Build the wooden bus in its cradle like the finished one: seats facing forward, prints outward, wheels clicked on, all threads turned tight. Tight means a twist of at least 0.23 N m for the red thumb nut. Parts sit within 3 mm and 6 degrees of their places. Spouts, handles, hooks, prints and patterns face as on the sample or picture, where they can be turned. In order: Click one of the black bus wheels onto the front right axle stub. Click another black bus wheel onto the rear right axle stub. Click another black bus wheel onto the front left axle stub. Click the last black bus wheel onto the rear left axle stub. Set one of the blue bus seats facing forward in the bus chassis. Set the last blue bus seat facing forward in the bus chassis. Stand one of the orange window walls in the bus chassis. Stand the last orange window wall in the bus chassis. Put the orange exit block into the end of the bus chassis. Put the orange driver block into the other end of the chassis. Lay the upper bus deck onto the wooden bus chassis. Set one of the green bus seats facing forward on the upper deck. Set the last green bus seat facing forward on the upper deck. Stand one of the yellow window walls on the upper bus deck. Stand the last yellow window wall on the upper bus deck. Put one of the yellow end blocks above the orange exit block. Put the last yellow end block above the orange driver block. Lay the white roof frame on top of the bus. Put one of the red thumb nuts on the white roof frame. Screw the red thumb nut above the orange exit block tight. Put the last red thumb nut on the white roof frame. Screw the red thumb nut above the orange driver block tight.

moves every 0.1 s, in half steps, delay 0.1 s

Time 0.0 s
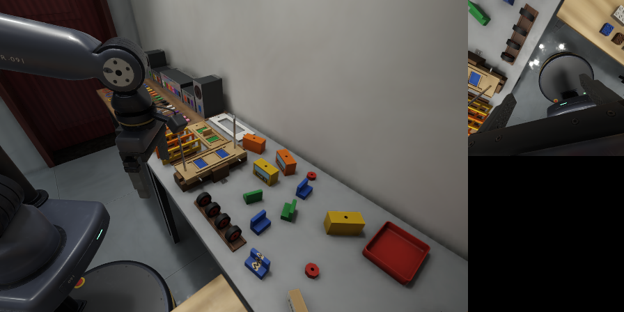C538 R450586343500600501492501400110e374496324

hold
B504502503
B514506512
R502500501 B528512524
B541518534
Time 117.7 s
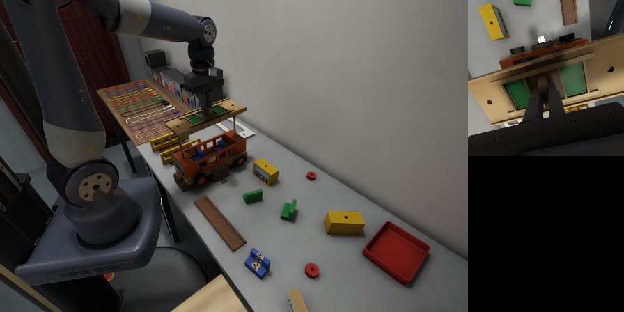C538 R471590418499600502421500438011e421498358

R501506496
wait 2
R498498499
R498502499
R500506500
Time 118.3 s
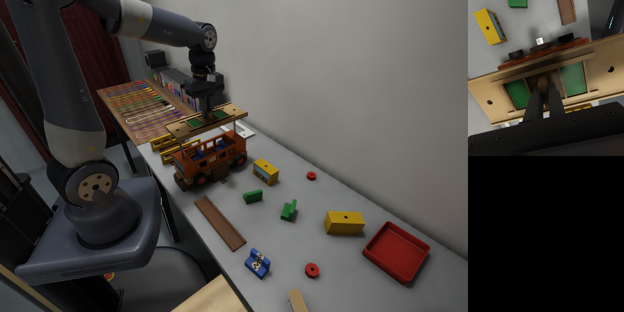C538 R471591417499600502420500440011e421498358

R500508500
R501510498498500499500
R499508497
R499508497
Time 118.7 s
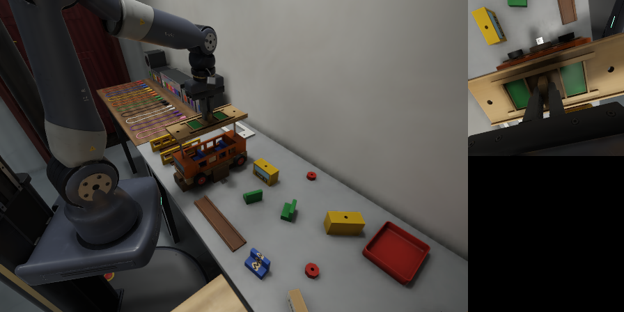C538 R471593418499600501420500440011e422498359

R499508497
R499508497
R498508499
R498508499
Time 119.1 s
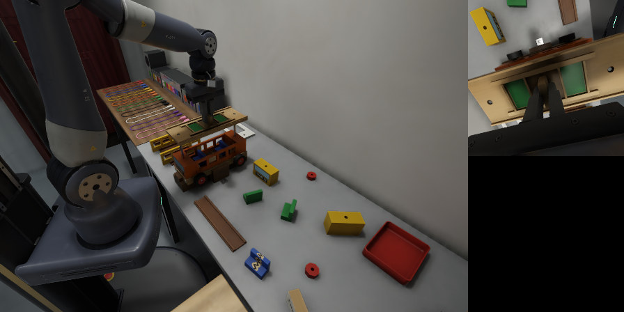C538 R471595417500600501420500440011e422499360

R501508498
R501508498
hold
R499500497
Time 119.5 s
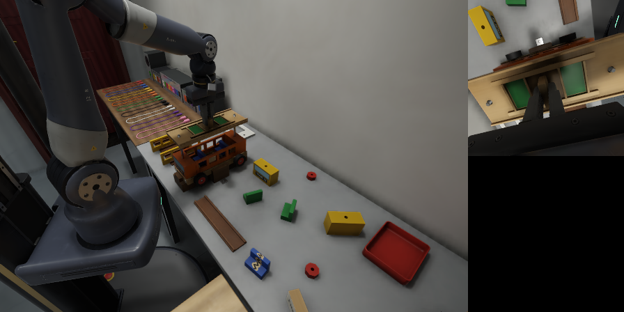C538 R471597418499600501420500440011e423499361

hold
hold
R499506497
R498516499
R498528499
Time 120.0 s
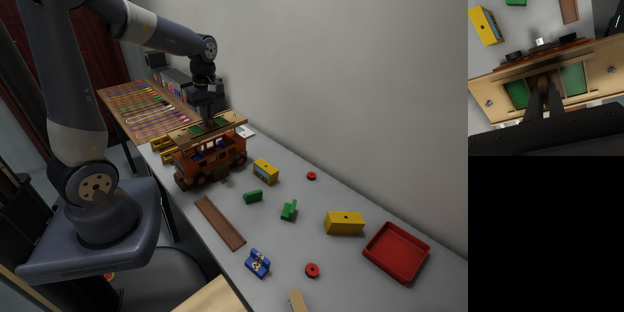C538 R471599417500600501420500440011e424499362

R501536498
R501544498
R499548497
R499546497
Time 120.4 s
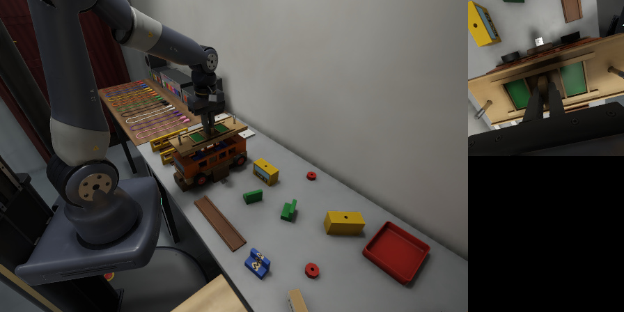C538 R471606418499600501420500440011e426500364

R499538497
R499528497
R498518499
hold
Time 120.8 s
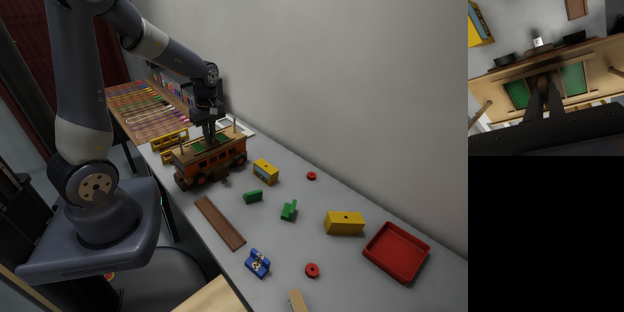C538 R471615417499600501420500440011e430502368

R499500497
hold
hold
R499502497500498500517
hold
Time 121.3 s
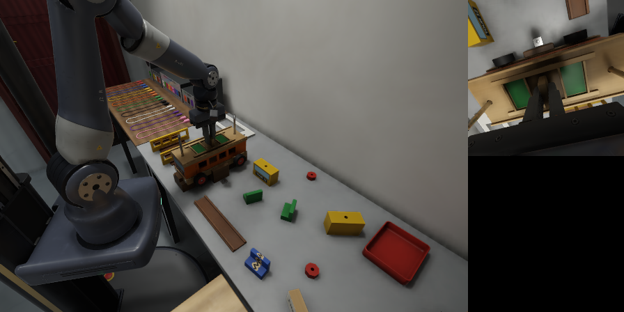C538 R471616418500600501420500440011e430502369

hold
hold
R501486498
R501466498
